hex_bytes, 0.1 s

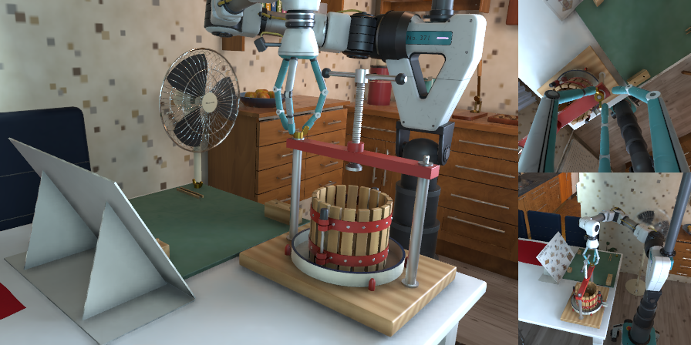R 82 178 988, 0 100 0, 34 0 94, 34, tips 0 -25 200, 20 11 200, -20 12 199. Base. Camera 1234, 1 28 96, 100 -2 0

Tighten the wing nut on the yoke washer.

8008008007FC7F9874CEA800800800800800800800800800800800800
